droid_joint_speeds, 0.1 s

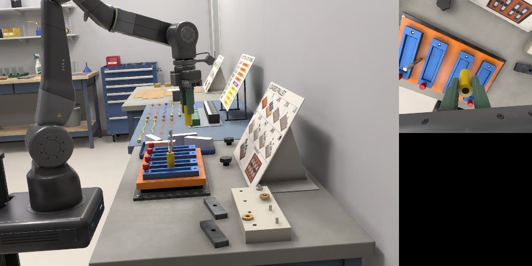R joints -25 17 90 -1 73 -5, 459 110 226, 1 -2 -100, 50 -87 2, 20. Torso joints 455. Base. Camera 449 -1183 454, 3 97 -23, 100 -4 -6

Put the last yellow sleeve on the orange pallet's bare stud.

[-0.66, -0.03, 0.08, 0.00, -0.03, 0.66, 0.91, 0.000, 0.000, 0.000, 0.00]
